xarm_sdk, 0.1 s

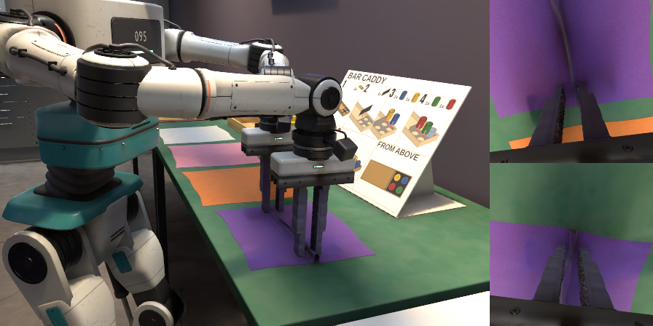R 546 -183 13, 0 0 -100, -86 -50 0, 19. L 448 -19 13, 0 0 -100, -86 -51 0, 19. Base. Camera 623 -852 361, -26 92 -29, 96 28 1
right.set_servo_cartesian([545.5, -182.9, 13.1, -179.9, 0.1, -59.7])
right.set_gripper_position(124)
left.set_servo_cartesian([448.3, -19.3, 13.1, 180.0, 0.0, -59.3])
left.set_gripper_position(125)
base.move(0.0, 0.0, 0.0)

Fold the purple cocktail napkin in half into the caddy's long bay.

right.set_servo_cartesian([545.5, -182.9, 11.1, -179.9, 0.1, -59.7])
right.set_gripper_position(77)
left.set_servo_cartesian([448.3, -19.3, 11.1, 180.0, 0.0, -59.8])
left.set_gripper_position(79)
